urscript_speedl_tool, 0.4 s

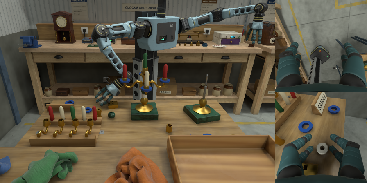R -226 541 1054, -75 63 -22, -28 0 96, 45, tips 19 -31 131, 19 30 131, -19 30 132, -19 -30 131. L 844 243 1446, 0 100 0, -14 0 -99, 112, tips 19 66 131, 19 -66 131, -19 -66 131, -19 66 131. Base. Camera 574, 0 42 91, 100 -1 0

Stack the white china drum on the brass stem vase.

speedl(in_tool([-0.002, 0.001, 0.000, 0.00, 0.00, 0.00]), a=5) # right
rq_move(219) # right
set_thumb([0.000, 0.029, -0.004]) # right
set_index([0.000, -0.037, -0.006]) # right
set_middle([0.000, -0.040, -0.008]) # right
set_ring([0.000, 0.036, -0.005]) # right
speedl(in_tool([0.000, 0.000, 0.000, 0.00, 0.00, 0.00]), a=5) # left
rq_move(0) # left
set_thumb([0.000, 0.000, 0.000]) # left
set_index([0.000, 0.000, 0.000]) # left
set_middle([0.000, 0.000, 0.000]) # left
set_ring([0.000, 0.000, 0.000]) # left
set_base([0.000, 0.000, 0.000])
